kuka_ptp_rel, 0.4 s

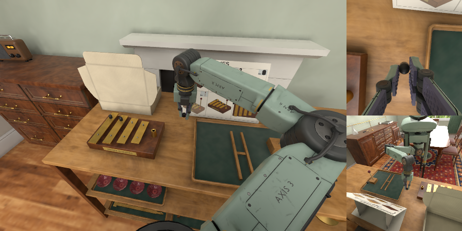R joints 69 105 -79 106 -81 90 52, 722 -124 120, 17 -5 -98, -23 -97 1, 15. Torso joints 594. Base. Camera 240 -11 532, 75 -10 -65, -13 -99 0

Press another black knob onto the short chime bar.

PTP_REL {A1 -11.12, A2 2.38, A3 -0.69, A4 -0.50, A5 1.47, A6 -0.24, A7 6.28}
GRIP(7.1)
